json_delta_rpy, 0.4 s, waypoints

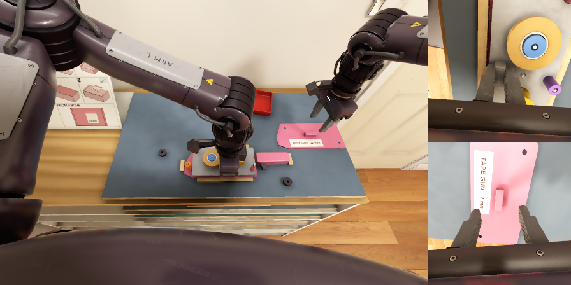R 543 -285 100, 0 0 -100, 96 29 0, 50. L 374 -5 50, 0 0 -100, 99 11 0, 12. Base. Camera 126 5 584, 53 6 -85, 10 -99 0

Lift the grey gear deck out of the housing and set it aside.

{"right": {"position": {"x": -0.3, "y": 0.6, "z": 0.0}}, "left": {"position": {"x": 0.0, "y": 0.0, "z": 25.0}, "rotation": {"roll": -0.1, "pitch": -0.1, "yaw": 0.0}, "grip": 0.00}, "base": {"forward": -0.1, "left": -0.1, "turn_left": 0.0}}
